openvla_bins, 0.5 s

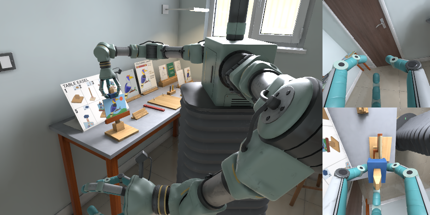R -281 -72 1193, 13 96 26, 33 21 -92, 42, tips 0 -28 147, 27 16 147, -23 15 146. L -157 204 503, -97 3 24, 21 -37 90, 51, tips 0 34 147, 29 -16 146, -29 -17 147. Base. Camera 1405, 1 -92 -39

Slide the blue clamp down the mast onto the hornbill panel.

128 128 128 128 128 128 78 128 121 129 135 134 130 124 131 129 128 128 128 128 128 128 92 128 128 128 128 128 128 128 128 128 128 128 128
